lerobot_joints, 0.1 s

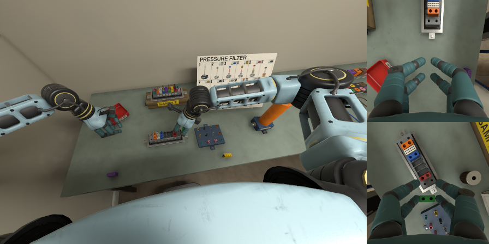R joints 84 43 -102 121 -109 61 -68, 402 -52 112, 14 28 -95, 87 -49 -1, 28, tips 19 -22 131, 19 22 131, -19 24 131, -19 -24 131. L joints 97 68 -110 114 -82 67 -138, 428 233 141, 0 -25 -97, -100 2 0, 9, tips 19 13 131, 19 -12 131, -19 -13 131, -19 13 131. Torso joints 791. Base. Head -11 58. Camera 121 -12 617, 51 -10 -85, -19 -98 0
{"right_j1.pos": 83.7, "right_j2.pos": 42.7, "right_j3.pos": -102.1, "right_j4.pos": 120.8, "right_j5.pos": -108.8, "right_j6.pos": 61.2, "right_j7.pos": -68.3, "right_grip.pos": 25, "right_thumb_x.pos": 18.6, "right_thumb_y.pos": -22.4, "right_thumb_z.pos": 130.9, "right_index_x.pos": 18.6, "right_index_y.pos": 22.2, "right_index_z.pos": 131.0, "right_middle_x.pos": -18.6, "right_middle_y.pos": 23.9, "right_middle_z.pos": 131.5, "right_ring_x.pos": -18.6, "right_ring_y.pos": -24.0, "right_ring_z.pos": 131.4, "left_j1.pos": 96.9, "left_j2.pos": 67.6, "left_j3.pos": -109.5, "left_j4.pos": 113.5, "left_j5.pos": -82.0, "left_j6.pos": 66.8, "left_j7.pos": -138.5, "left_grip.pos": 8, "left_thumb_x.pos": 18.6, "left_thumb_y.pos": 12.6, "left_thumb_z.pos": 131.0, "left_index_x.pos": 18.6, "left_index_y.pos": -12.2, "left_index_z.pos": 130.8, "left_middle_x.pos": -18.6, "left_middle_y.pos": -13.2, "left_middle_z.pos": 131.5, "left_ring_x.pos": -18.6, "left_ring_y.pos": 13.0, "left_ring_z.pos": 131.4, "t1.pos": 791.5, "forward.pos": 0.0, "left.pos": 0.0, "turn_left.pos": 0.0, "pan.pos": -10.9, "tilt.pos": 58.2}

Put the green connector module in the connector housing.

{"right_j1.pos": 79.2, "right_j2.pos": 42.3, "right_j3.pos": -100.2, "right_j4.pos": 116.0, "right_j5.pos": -102.7, "right_j6.pos": 45.9, "right_j7.pos": -93.7, "right_grip.pos": 26, "right_thumb_x.pos": 18.6, "right_thumb_y.pos": -23.1, "right_thumb_z.pos": 131.2, "right_index_x.pos": 18.6, "right_index_y.pos": 22.3, "right_index_z.pos": 131.6, "right_middle_x.pos": -18.6, "right_middle_y.pos": 9.9, "right_middle_z.pos": 127.5, "right_ring_x.pos": -18.6, "right_ring_y.pos": -10.2, "right_ring_z.pos": 128.2, "left_j1.pos": 96.8, "left_j2.pos": 67.6, "left_j3.pos": -109.5, "left_j4.pos": 113.5, "left_j5.pos": -82.0, "left_j6.pos": 66.8, "left_j7.pos": -138.5, "left_grip.pos": 8, "left_thumb_x.pos": 18.6, "left_thumb_y.pos": 12.9, "left_thumb_z.pos": 131.4, "left_index_x.pos": 18.6, "left_index_y.pos": -12.1, "left_index_z.pos": 131.1, "left_middle_x.pos": -18.6, "left_middle_y.pos": -12.8, "left_middle_z.pos": 131.3, "left_ring_x.pos": -18.6, "left_ring_y.pos": 13.1, "left_ring_z.pos": 131.2, "t1.pos": 791.5, "forward.pos": -0.2, "left.pos": -0.2, "turn_left.pos": 0.0, "pan.pos": -10.9, "tilt.pos": 58.2}
